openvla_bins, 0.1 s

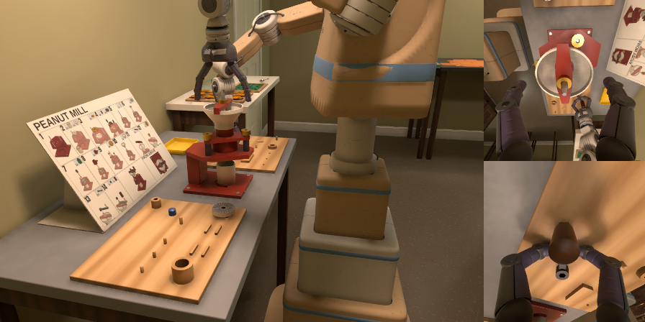R -54 -46 1387, 5 95 31, 96 -13 24, 9, tips 0 -15 129, 0 11 130. L -53 -177 1002, 5 89 46, -97 -7 24, 126, tips 0 72 146, 0 -72 147. Base. Camera 478, -2 -93 -37

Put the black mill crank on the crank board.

128 128 128 128 128 128 36 128 125 128 128 132 128 128 133 131 128 128 128 255 128 128 128 128 128 128 128 128 128
